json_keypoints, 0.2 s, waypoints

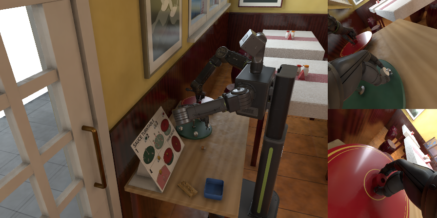R 507 -312 56, 0 0 -100, 3 -100 0, 31, tips 13 17 104, 21 60 105, 6 61 105, -9 36 47, -18 35 43. L 318 -12 55, -24 -5 -97, -23 97 1, 12, tips 13 -23 105, 13 -57 105, 5 -38 54, -8 -36 48, -18 -35 43. Base. Camera -182 1426 994, 44 -76 -47, -87 -49 -3
{"right": {"points": [507.5, -312.3, 176.2, 506.3, -286.7, 56.3, 508.0, -337.4, 56.2], "thumb": [12.8, 17.2, 104.4], "index": [20.7, 60.2, 105.1], "middle": [5.5, 60.9, 105.0], "ring": [-8.9, 35.8, 46.9], "little": [-18.3, 34.7, 43.0]}, "left": {"points": [346.9, -6.3, 170.8, 314.0, 3.6, 54.7, 321.5, -27.6, 54.4], "thumb": [12.6, -22.7, 104.7], "index": [13.1, -57.0, 104.8], "middle": [5.3, -37.7, 53.8], "ring": [-8.3, -35.7, 48.0], "little": [-17.9, -35.1, 43.4]}, "base": [0.0, 0.0, 0.000]}

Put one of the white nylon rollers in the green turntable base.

{"right": {"points": [507.3, -312.2, 177.5, 506.4, -294.1, 57.5, 507.6, -329.8, 57.4], "thumb": [14.3, 39.3, 98.4], "index": [18.3, 49.5, 102.2], "middle": [4.4, 49.5, 101.1], "ring": [-9.1, 36.1, 46.6], "little": [-18.0, 34.7, 43.1]}, "left": {"points": [344.2, -6.4, 169.9, 315.8, -2.4, 53.0, 320.5, -21.9, 52.9], "thumb": [13.6, -29.9, 102.7], "index": [13.9, -49.9, 103.3], "middle": [5.3, -37.2, 54.1], "ring": [-8.5, -35.5, 48.3], "little": [-17.5, -35.1, 43.3]}, "base": [0.1, -0.1, 0.000]}
